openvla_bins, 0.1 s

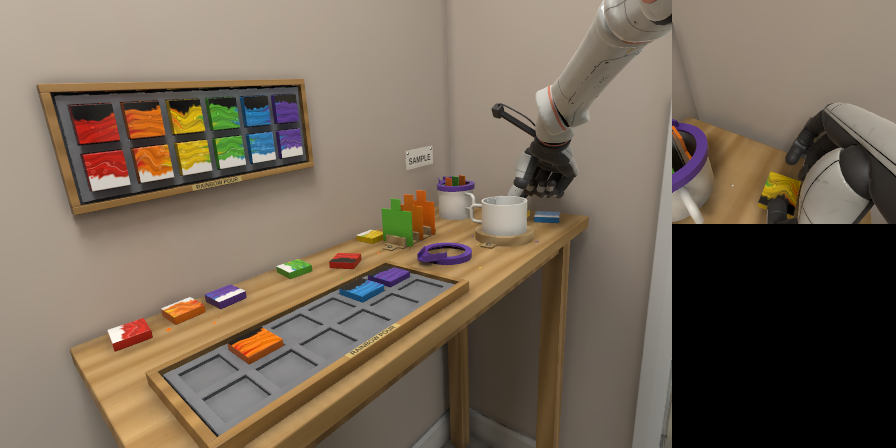R 433 -51 964, -22 81 54, 70 -26 67, 31, tips 23 30 158, 23 103 159, 9 62 105, -14 57 94, -30 55 85. Base. Camera 280, -10 -96 -26

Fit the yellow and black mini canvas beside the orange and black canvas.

128 130 128 128 128 128 58 128 128 128 128 128 128 128 128 128 128 128 128 128 128 128 128 128 128
